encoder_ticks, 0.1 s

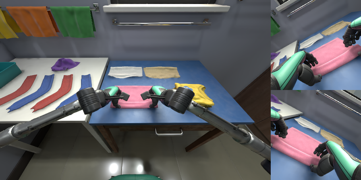R joints 43 44 -47 130 21 -78 66, 492 -80 803, 12 22 -97, 99 0 12, 36, tips 15 22 124, 21 72 125, 4 73 125, -12 72 122, -27 75 109. L joints 52 50 -57 130 24 -75 73, 489 81 802, 12 -21 -97, -99 0 -12, 36, tips 15 -21 124, 21 -72 125, 4 -72 126, -13 -72 121, -28 -74 109. Torso joints 164. Base. Head 0 33. Camera 188 0 1205, 69 0 -72, 0 -100 0
2538,2552,1509,3528,2285,1163,2795,36,15,22,124,21,72,125,4,73,125,-12,72,122,-27,75,109,2643,2612,1399,3532,2316,1192,2873,36,15,-21,124,21,-72,125,4,-72,126,-13,-72,121,-28,-74,109,164,0,0,2048,2047,2424

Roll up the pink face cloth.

2515,2561,1506,3540,2259,1185,2812,36,15,22,124,21,72,125,4,73,125,-12,72,122,-28,74,109,2624,2619,1394,3543,2291,1211,2888,36,15,-21,125,21,-72,125,4,-73,126,-13,-73,122,-28,-74,109,164,0,0,2048,2047,2424
